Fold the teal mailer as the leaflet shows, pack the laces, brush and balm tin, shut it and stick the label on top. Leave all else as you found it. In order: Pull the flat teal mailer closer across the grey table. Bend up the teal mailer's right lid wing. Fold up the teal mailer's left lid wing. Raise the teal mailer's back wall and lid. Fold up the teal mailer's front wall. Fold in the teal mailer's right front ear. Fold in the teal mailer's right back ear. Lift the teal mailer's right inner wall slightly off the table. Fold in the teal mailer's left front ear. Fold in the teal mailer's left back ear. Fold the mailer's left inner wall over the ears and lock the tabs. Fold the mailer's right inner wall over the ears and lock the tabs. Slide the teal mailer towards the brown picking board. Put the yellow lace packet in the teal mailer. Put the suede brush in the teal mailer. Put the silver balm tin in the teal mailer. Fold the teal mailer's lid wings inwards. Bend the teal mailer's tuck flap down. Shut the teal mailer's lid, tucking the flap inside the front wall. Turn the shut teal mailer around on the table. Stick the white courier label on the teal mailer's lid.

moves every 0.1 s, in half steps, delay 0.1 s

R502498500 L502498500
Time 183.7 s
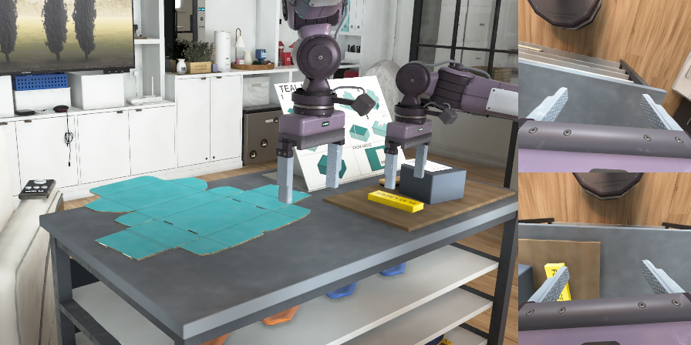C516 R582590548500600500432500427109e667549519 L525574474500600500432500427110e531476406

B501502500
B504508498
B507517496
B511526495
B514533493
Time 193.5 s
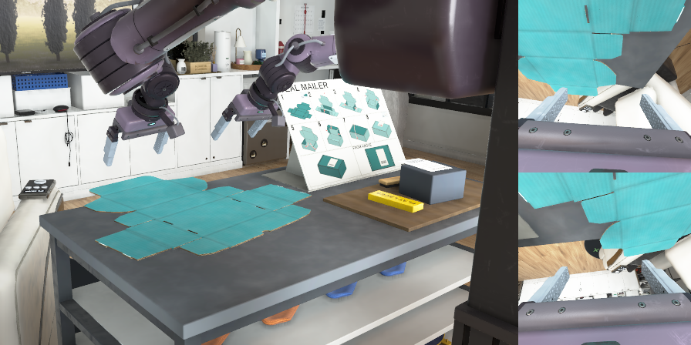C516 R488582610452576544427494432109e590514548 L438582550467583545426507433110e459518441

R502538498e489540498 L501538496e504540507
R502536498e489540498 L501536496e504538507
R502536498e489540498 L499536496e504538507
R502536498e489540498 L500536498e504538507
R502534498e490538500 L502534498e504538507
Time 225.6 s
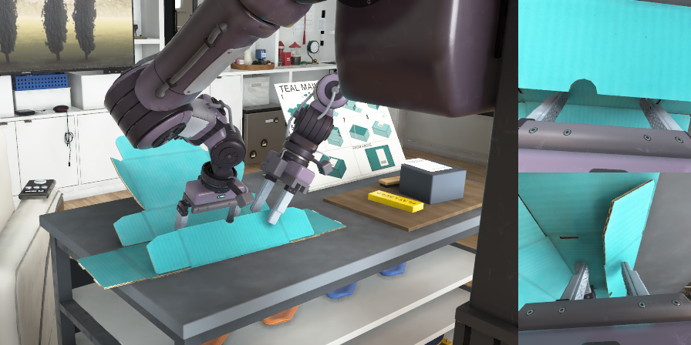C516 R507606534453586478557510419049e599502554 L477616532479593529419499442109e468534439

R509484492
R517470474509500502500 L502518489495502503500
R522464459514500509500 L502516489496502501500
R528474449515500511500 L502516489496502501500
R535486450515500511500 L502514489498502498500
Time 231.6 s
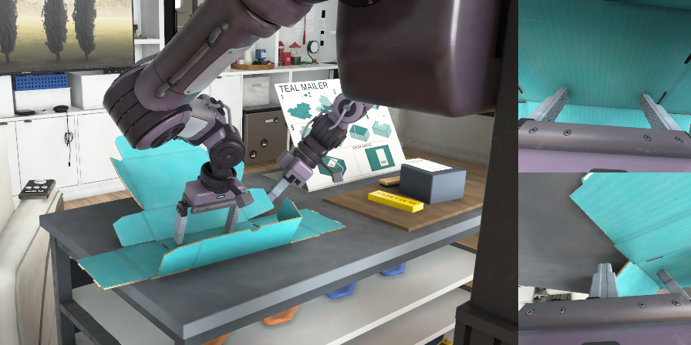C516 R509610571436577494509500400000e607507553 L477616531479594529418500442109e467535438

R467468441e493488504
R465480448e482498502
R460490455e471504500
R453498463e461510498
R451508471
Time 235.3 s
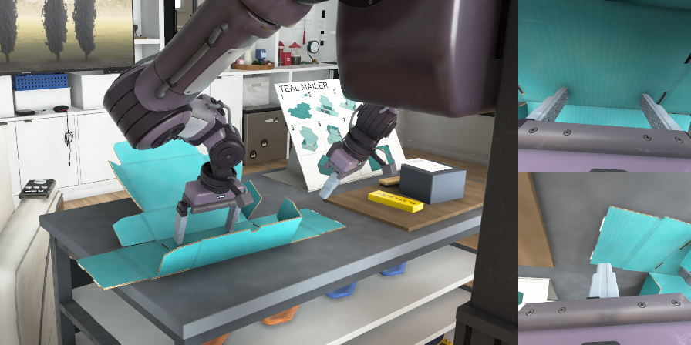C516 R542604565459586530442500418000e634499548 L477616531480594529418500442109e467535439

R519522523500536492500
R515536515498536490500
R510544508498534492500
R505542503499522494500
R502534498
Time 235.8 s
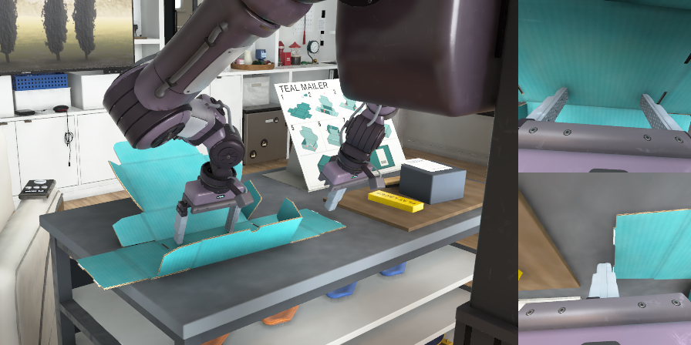C516 R546614570477589540419505442000e625504550 L477616531480594529418500442109e468534439

R494518493
R487506488
R483504485
R478502482
R478496482
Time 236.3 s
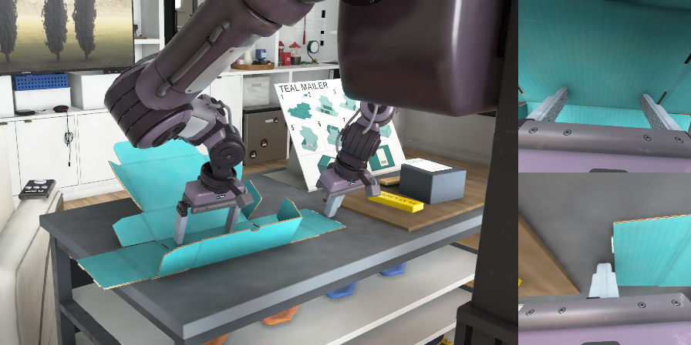C516 R545616569479589541418507443000e621507550 L477616531479593529418500442109e467534439

R485488489498498502500
R486476491e501488504
R483466489e501486504
R478460484e501486504
R474458481
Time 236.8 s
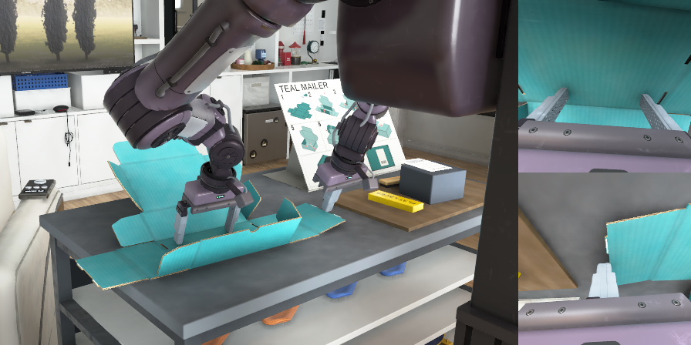C516 R543612568479589540418507443000e621506551 L477616531480594529419500442109e467534438

R469460480
R467464478
R465468477
R464468475
R474456481
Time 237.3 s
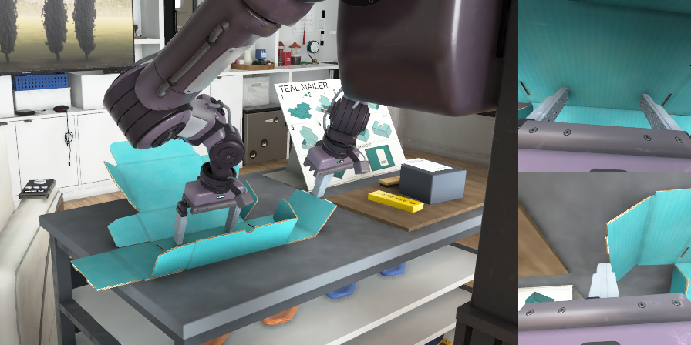C516 R537602563479589540418506443000e619504552 L477616531480594529418500442109e467534438

R486446491
R495460497e503482504
hold
hold
hold
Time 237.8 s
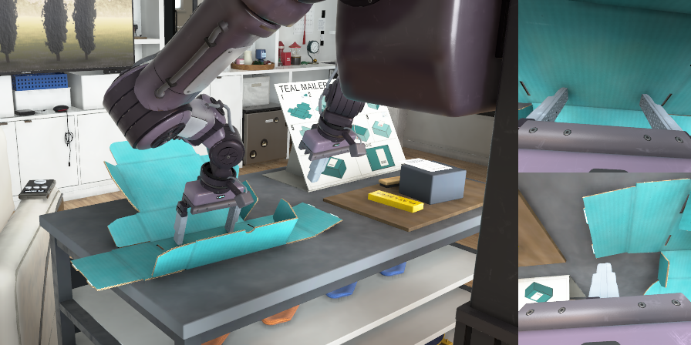C516 R534593562478589540418505442000e618501553 L477616531480594528418500442109e468534438

R478482484500500500540 L496470499500502500460
R457468470500500500540 L491430496500504500460
R444470465498500500540 L484410481504514501460e464476473
R441480461496500499540 L481420459508526500500
R439488462493500497540 L481436447513532501500
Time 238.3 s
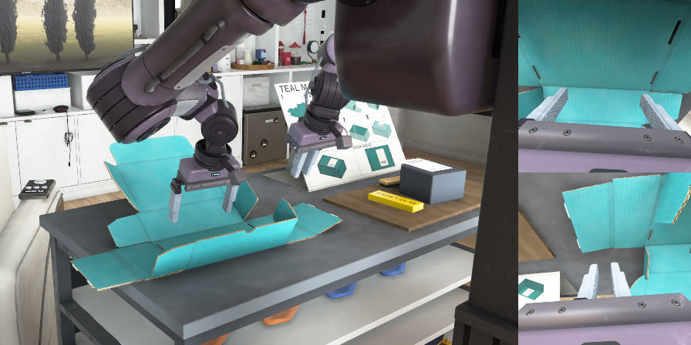C516 R525589557478590538418504442026e610502554 L475602529482593532414501449108e463532435

R437496464493500497540e422506498 L482450442513534501460
R438500466491500498540e425504495 L486464442510534500460
R438500468492500500540e430506490 L490472441510534500460
R438502468492500500533 L495482438513534501460
R438502468494500499500 L499490435513534501460
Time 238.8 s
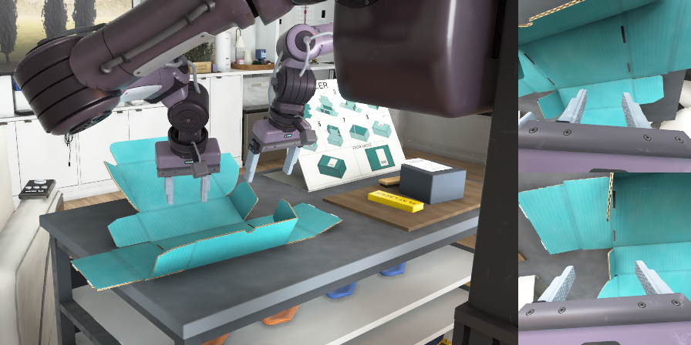C516 R507588547479593532418501442098e590504553 L470591513494589546402504479045e452524411

R440504468496500499500 L499494435512534500462
R441508471496500499500 L497494435512532500500
R439514474 L499496435511532502500
R444522477 L503500434511534502500
R457540482e453514471 L506510431513534501500
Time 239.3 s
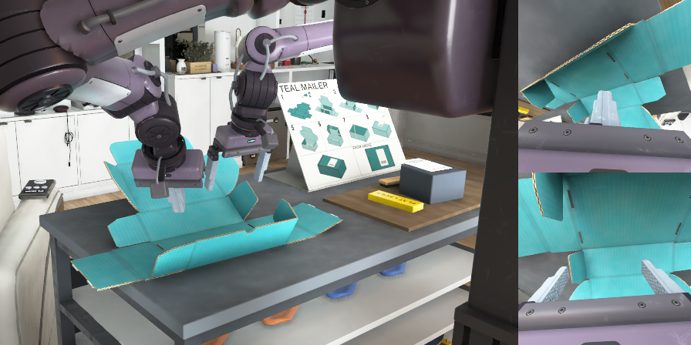C516 R490591539481594528418500442109e573507547 L469590495509583555401503511000e450514386

R473556489 L509524427513534501500
R491564494 L514538421513534501500
R500562500 L517546423511532502500
R504536501 L511530453506518501500
R504510501 L505510485502506500500
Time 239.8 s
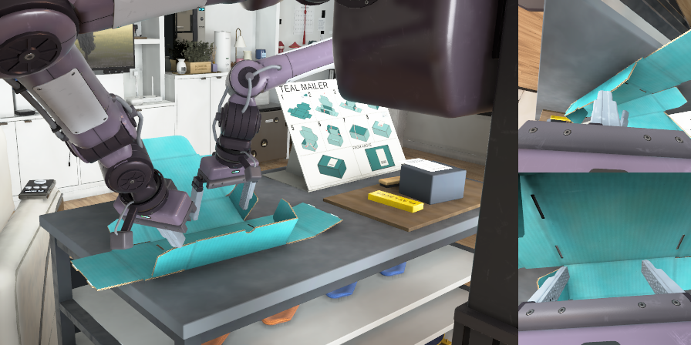C516 R484606537481594528418500442109e565513540 L472598474526577558409500541000e453503371

hold
L502500502
hold
hold
L504498499
R504496499 L506498501
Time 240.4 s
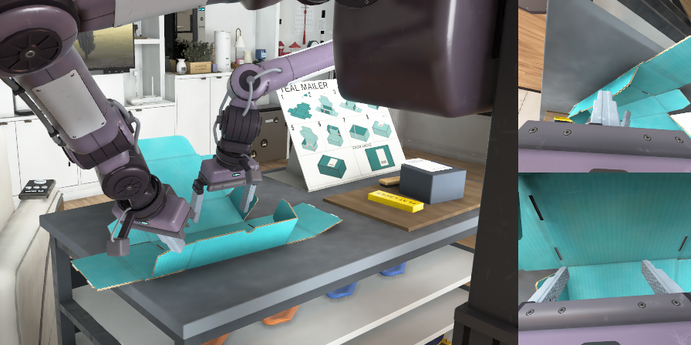C516 R484607538480594528418500442109e565514540 L472599474527577559409500542000e453503371

hold
hold
hold
R499514496 L501532504
R497528495 L498562509
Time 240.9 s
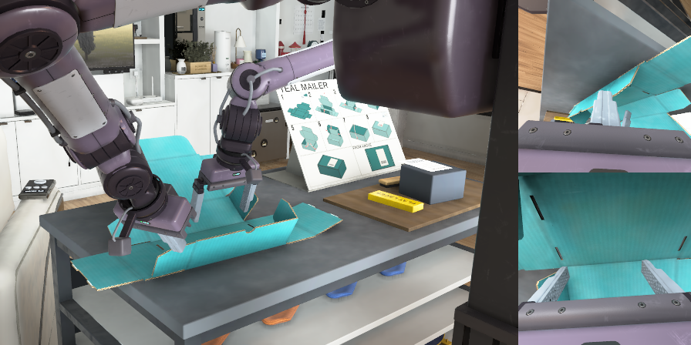C516 R484607537480594528418500442109e565514540 L472599475527577559409499542000e453503371

R495534495 L494574511
R495532495 L494566511
R499534496 L499540506
R502530498e487508486 L497508505e495506515
R504518499 L476480523
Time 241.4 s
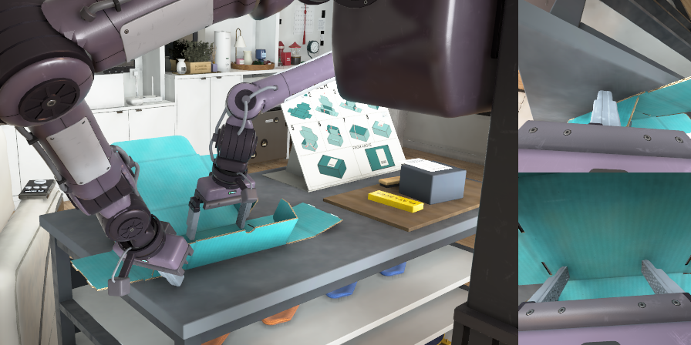C516 R483616536480594528418500442109e563518536 L471615477527576559409500542000e454514377

L452466545
L456464554
L477468556
L500470557
L514474558
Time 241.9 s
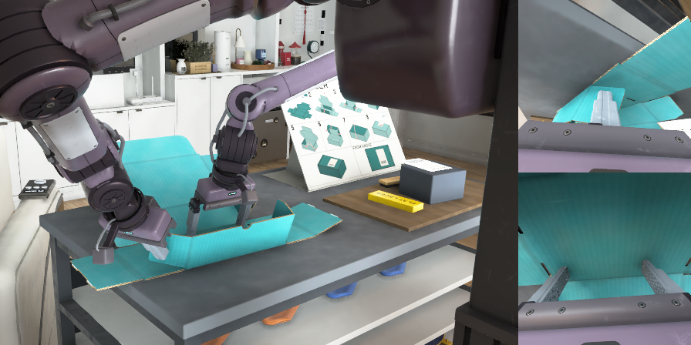C516 R483616536480594528418500442109e562518536 L463608488527577558409500542000e451515383

L531482553
L544492546
L552498534
L554506522
L549512508
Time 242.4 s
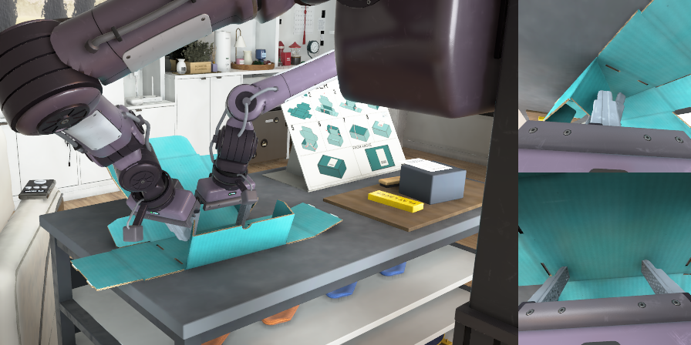C516 R483616536480594528418500442109e562518536 L473605501527577558409499542000e451520392

L541512500
L532512495
L520508496
L486494501
L454482504
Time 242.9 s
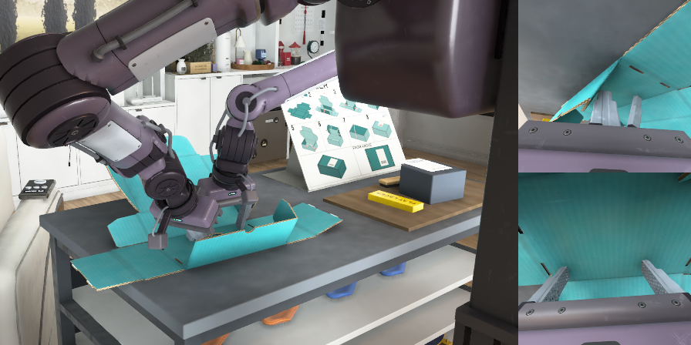C516 R483616536480594528418500442109e562518536 L481607501527577559409500542000e453523392

L432482490
L429492474e487470488
L415504477e491478496
L403516487e494494511
L402522508
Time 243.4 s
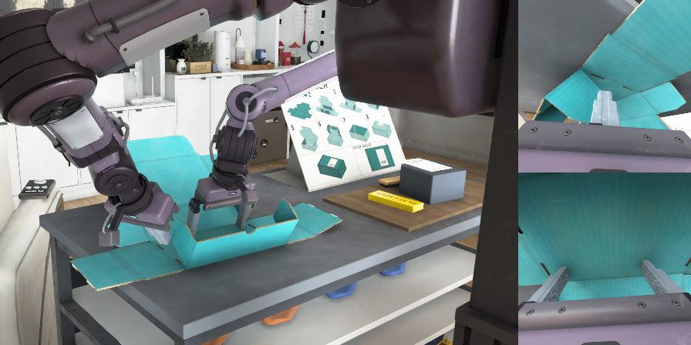C516 R483616536480594528418500442109e562518536 L460606497527577559409499542000e450517390

L404522528
L407520544
L413520551
L424516567
L441512580
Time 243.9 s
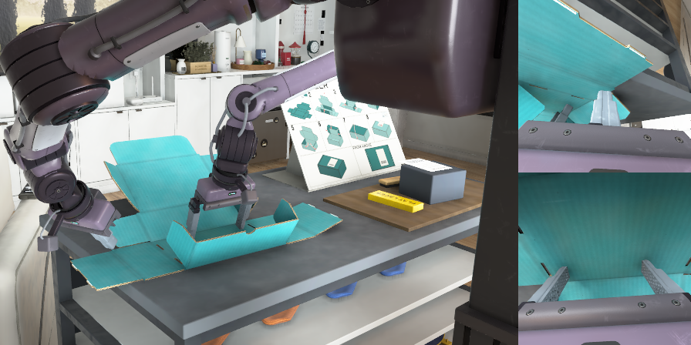C516 R483616536480594528418500442109e562518536 L434612507527576559409500542000e450521407

L467512585e527494639
L490514578e541494637
L503510553e536498586
L520504500e497506486
L534492466e469506421
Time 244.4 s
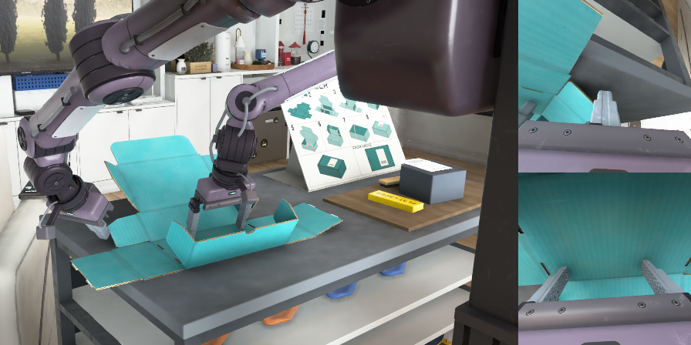C516 R483616536480594528418500442109e562518536 L428615526527577558409500542000e457520439

R504514497500500500500 L547474462
L552456477
L564454495
L567460507
L562470512
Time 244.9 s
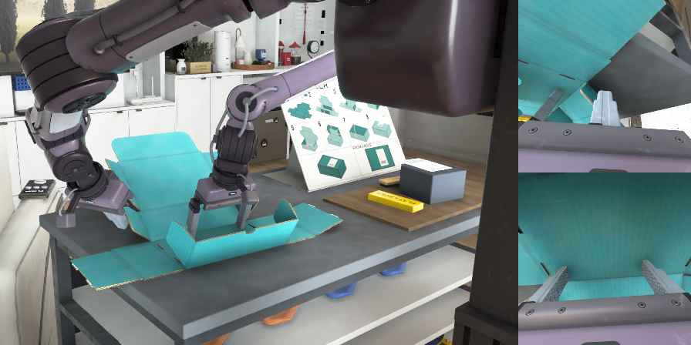C516 R483616536480594529418500442109e562518536 L439607520526577559409499542000e450519418

L557482517
L552492526
L548502535
L540512537
L532520534
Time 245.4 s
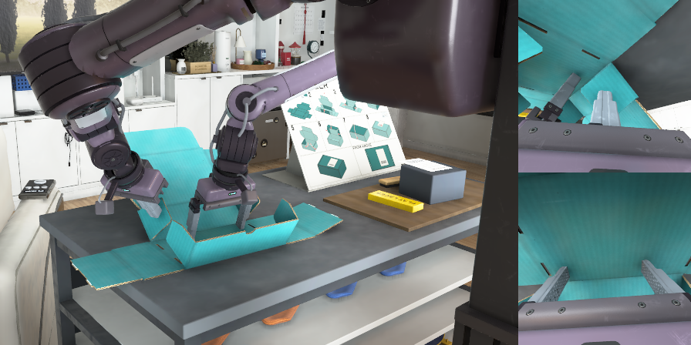C516 R483616536480594529418500442109e562518536 L454603526526577559409499542000e450521417

L520524528
L513522522
L507516515
L501506504
L492482481
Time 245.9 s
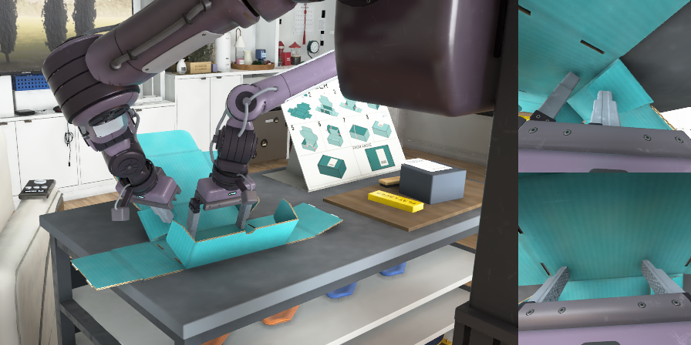C516 R483616536480594528418500442109e562518536 L459608533527577559409500542000e454524425

L477466460
L456470448
L451480451
L472490473
hold
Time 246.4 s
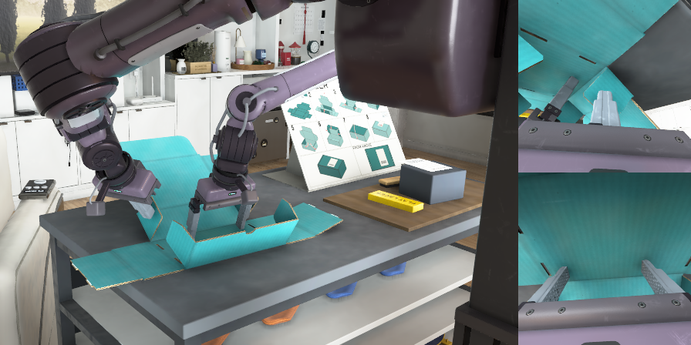C516 R483616536480594529418500442109e562518536 L450602522526577559409499542000e450521415

L502500502
hold
hold
L471496467498494500500e491486477
L444492436496486501500
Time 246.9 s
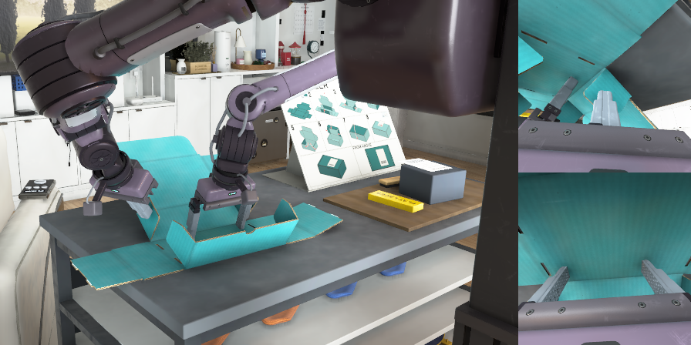C516 R483616536480594528418500442109e562518536 L449602522526577559409500542000e450520414

L448492425494476501500
L471498428492468502500
L479500431492464502500
L480498433492462502500
L480500433492462500500
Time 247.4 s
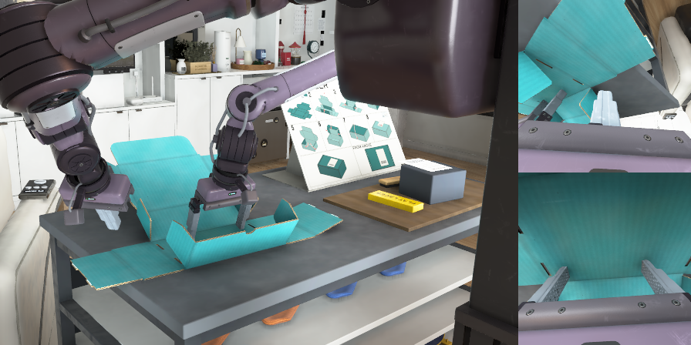C516 R483616536480594529418500442109e562518536 L438601501509581558401500515000e448515396

L481502437492464500500
L477506450492464502500
L472510465492464502500
L471516477492464502500
L470518486492464502500
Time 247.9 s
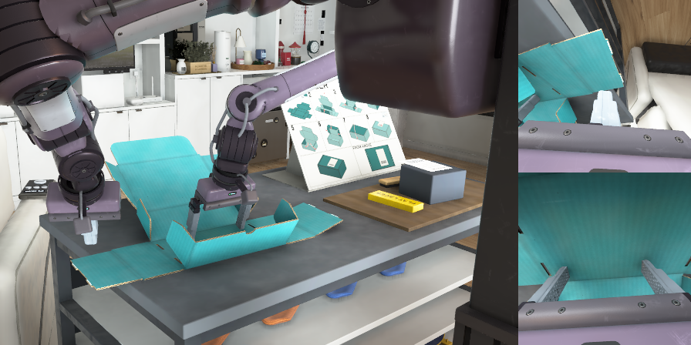C516 R483616536480594529418500442109e562518536 L431603487489585552402499480000e450512384

L471520488492464502500
L473524489490464502500e497514525
L480534490490464500500
L487542495492466502500
L495544495494480501500
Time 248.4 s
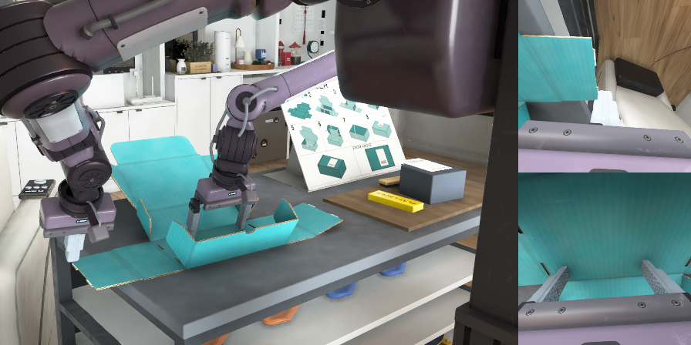C516 R483616536480594528418500442109e562518536 L424610484472588538415496448000e450516388

L500534500498494500500
L507518505
L514506509
L516498509
L516496509
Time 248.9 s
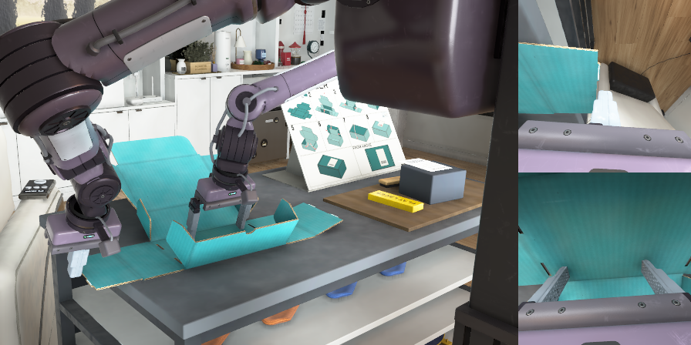C516 R483616536480594529418500442109e562518536 L425617485470589535418494443000e451520392

L510490508
L512484508
L514476509
L517470511
L521464514
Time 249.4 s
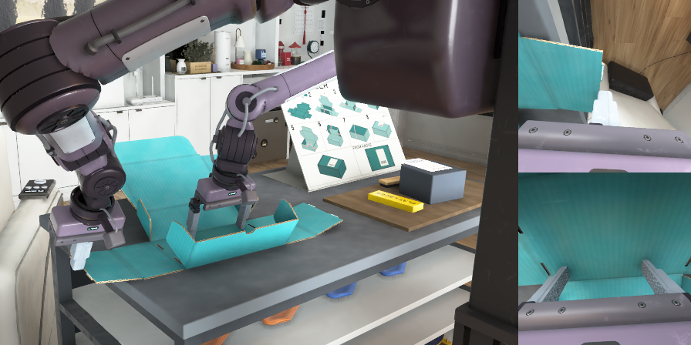C516 R483616536480594529418500442109e562518536 L426614486469589534419493442000e451520392

L526460517
L531462520
L535466523
L538472527
L541474528
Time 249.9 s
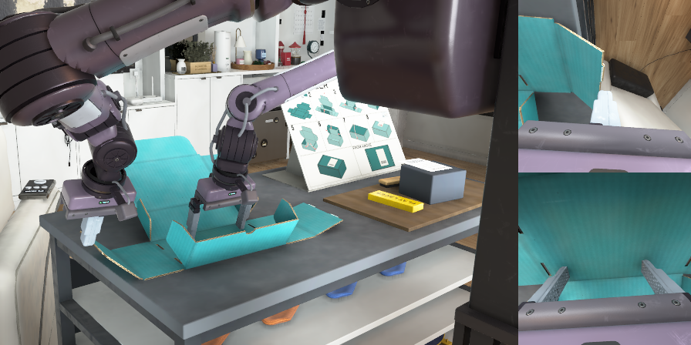C516 R483616536480594529418500442109e562518536 L431602489468589534419493442000e450518392

L529462521
L514452509e493484504
L503462504
hold
hold
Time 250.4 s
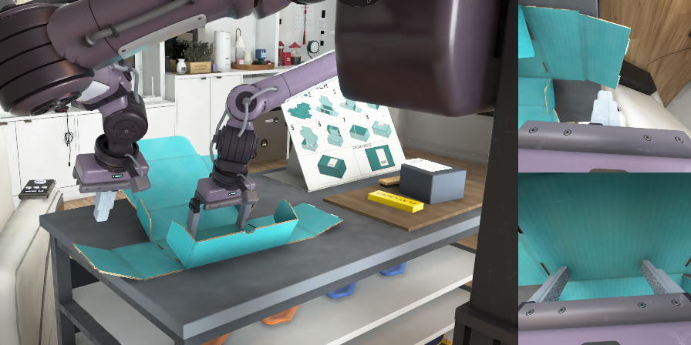C516 R483616536480594528418500442109e562518536 L435593492470589534418494443000e449516394

hold
hold
R510472500498494498500 L502500500500500500540
R515428503499488496500 L502500500500500500540
R514398507499484496500 L504496499500500500540
R519396504499482496500e517446533 L505496497500500502540
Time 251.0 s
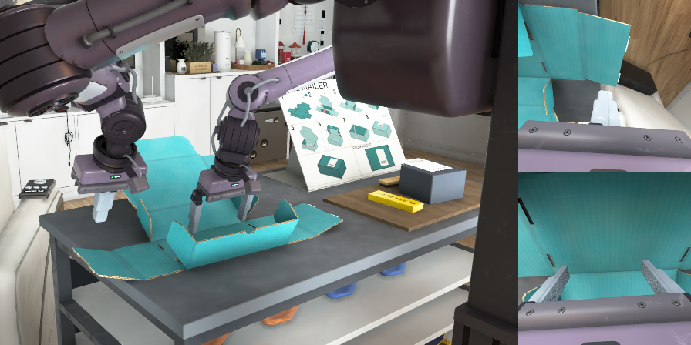C516 R484609537480594527421501439109e564515539 L434594492470589534418495443000e449516393

R531410510499478494500 L504496497500500502540
R543430518498472492500 L504498499500500500540
R552460524498468492500 L502498502500500500540
R557482527498466492500 L502500502500500500540
R559490529498466490500 L502500500500500500540
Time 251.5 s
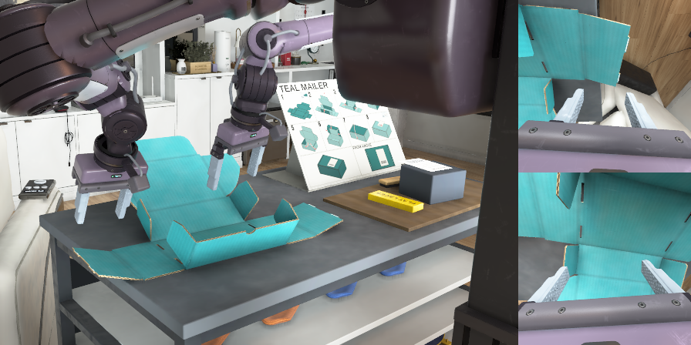C516 R492588540480596521438504422109e575503549 L435593492470589535418494443070e449516393

R554492525498466492500
R543496520498466492500
R530498516498466490500e518480508 L509496502502500500500
R517498513496466491500 L537492521510500490500
R510502510496466491500 L568488541520498479500
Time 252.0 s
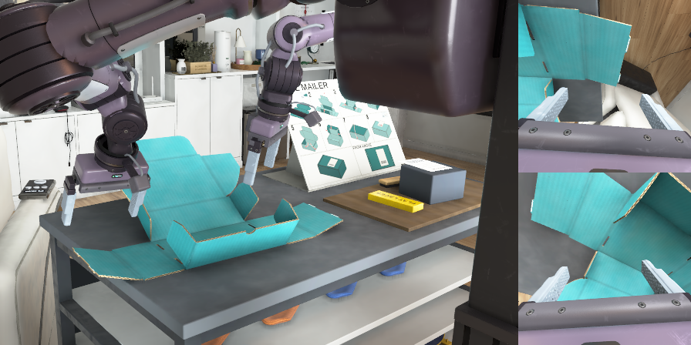C516 R505587547482598513468506406109e587498553 L435593492470589535418495443110e449516393

R508504509496466491500 L582484552524498477500
R506504507494466493500 L585484554522500479500
R501504506494466493500 L582488559517500484500e505522532
R499504504496468491500 L577494564510500490500
R497504505496468491500 L572500569505500495500
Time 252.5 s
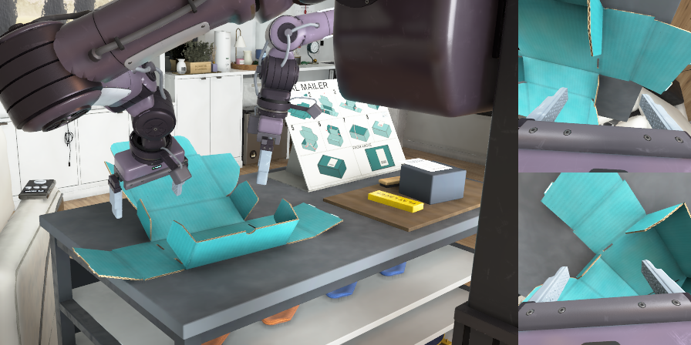C516 R506588549487599503501503400109e585496553 L456590506486585551420521444110e451520396

R495504505494466491500 L568506570
R496504503494466491500 L565512568496502503500
R496504503496466493500 L558520563491502504500
R496504503496466493500 L536538548481500506500
R497504505496466491500 L512554530473502510500
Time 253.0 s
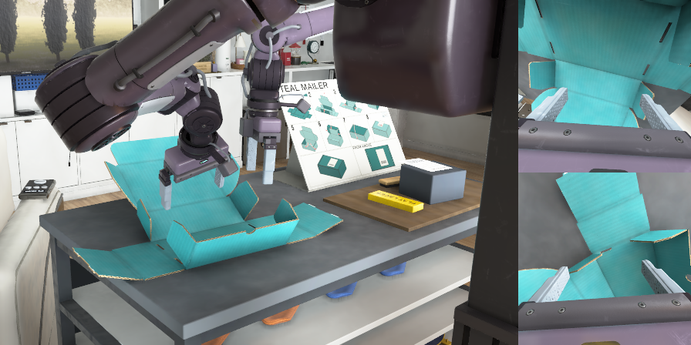C516 R504590551496600496533497406109e576495551 L474593525487586550420521444110e456531417

R495504505496466491500e448484478 L500560518470502512500e536502593
R495504503496470493500e448478476 L494556511469502510500e534496585
R496500501497482496500 L496532503481502506500
R502498498
hold
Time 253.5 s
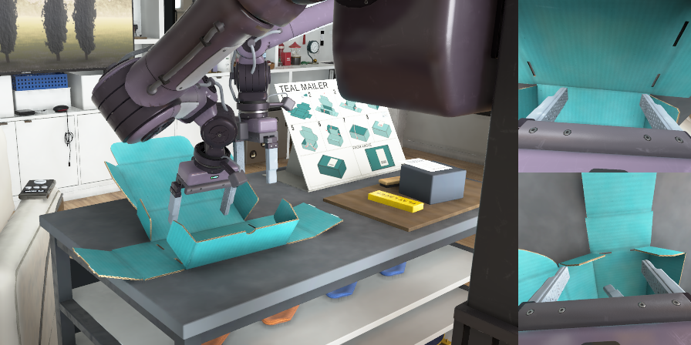C516 R503591552505600492557490418109e566491547 L474607531480594528418500443110e465532438

L502498498
hold
hold
hold
hold
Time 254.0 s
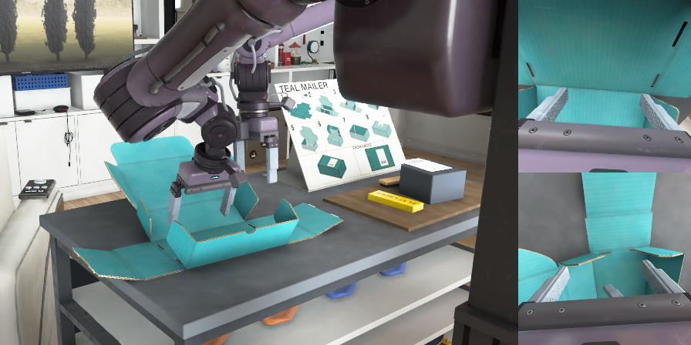C516 R503591552505600492557490418109e566491547 L474607531480594528418500443110e465532438

R502500498
L501498496
hold
hold
hold
R502512500 L500526498
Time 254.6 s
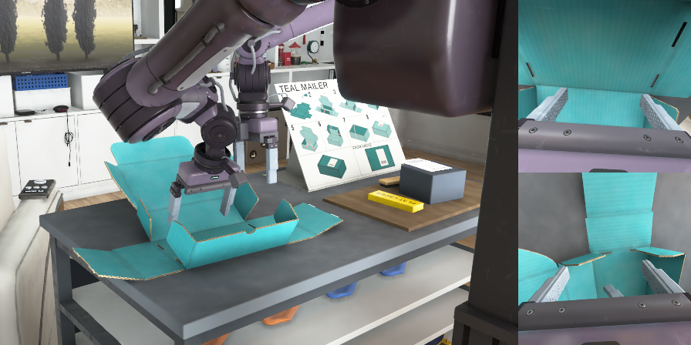C516 R503591552505600492557490418109e566491547 L474607531480594528418500443110e465532438

R502524500500500498500 L498552500
R502524500492500493500 L500552500
R502514498486500491500 L500532500
R510500488491500494500 L501516496
R521496471498500498500
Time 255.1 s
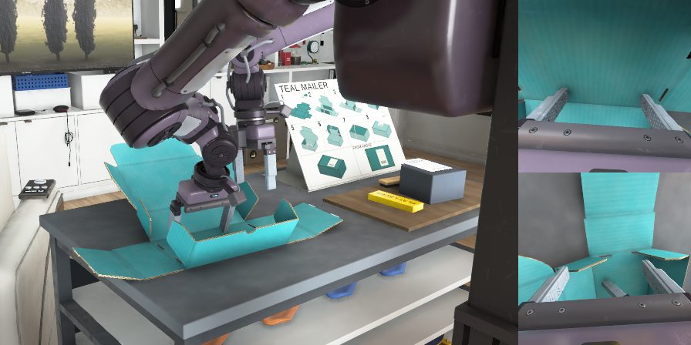C516 R502595553509599486556484419109e561494543 L474616531481594528418500443109e467534438

R526498466502500500500 L501508496
R526500468502500502500
R524502466
R522504469
R522508467500500498500
